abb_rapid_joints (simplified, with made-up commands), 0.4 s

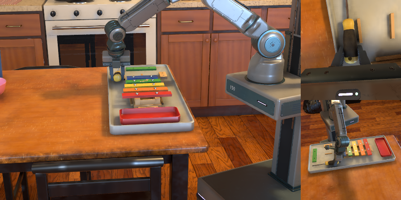R joints 20 48 3 76 -25 60 -72, 620 -262 46, -13 -31 -94, -92 38 0, 33. Torso joints 405. Camera 1244 1421 630, -39 -85 -36, -91 42 -1
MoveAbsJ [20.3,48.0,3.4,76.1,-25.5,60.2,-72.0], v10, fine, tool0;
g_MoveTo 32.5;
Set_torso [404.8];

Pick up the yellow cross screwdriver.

MoveAbsJ [37.1,43.9,16.9,71.4,-6.8,66.7,-89.7], v200, fine, tool0;
g_MoveTo 0.0;
